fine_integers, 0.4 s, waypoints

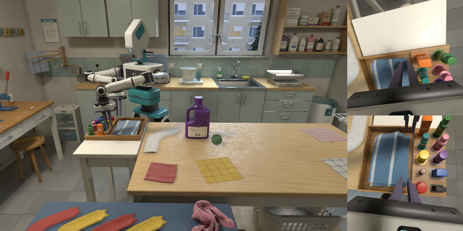R 392 52 87, 26 26 -93, 51 -86 -10, 16. L 574 172 80, -5 9 -99, 56 -82 -10, 16. Base. Camera 1385 1277 681, -76 -54 -37, -58 82 0
39154,5185,8719,-28141,-7413,-4833,1558,57350,17200,7990,-29076,-8879,322,1649,0,0,0

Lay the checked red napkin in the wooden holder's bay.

35554,9192,18192,-28956,-7238,-5484,1558,54345,20406,17490,-30098,-8529,-38,1649,-6,1,3
